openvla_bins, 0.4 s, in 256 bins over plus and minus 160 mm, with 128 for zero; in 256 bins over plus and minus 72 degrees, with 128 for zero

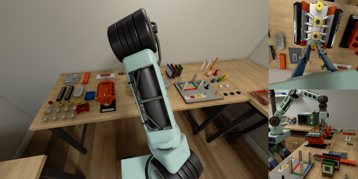R 46 -109 720, 0 71 70, -85 37 -37, 27. Base. Camera 1392, 0 -70 -71

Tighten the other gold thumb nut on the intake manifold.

128 117 117 128 93 94 49 128 128 128
